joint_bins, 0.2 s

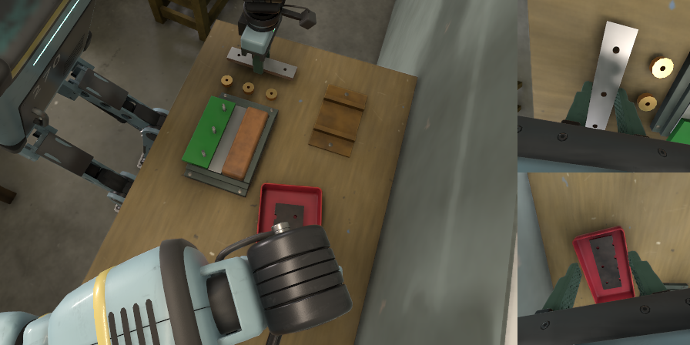R joints 142 34 -102 72 -75 93 -67, 622 -252 159, 0 0 -100, -97 -24 0, 63. L joints 116 47 -85 122 86 -92 74, 438 187 28, 0 0 -100, -1 -100 0, 30. Torso joints 311. Base. Camera 597 -279 663, -12 32 -94, 94 33 0

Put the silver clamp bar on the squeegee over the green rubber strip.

128 128 128 128 128 128 128 145 139 121 137 127 143 117 81 1 128 128 128 128
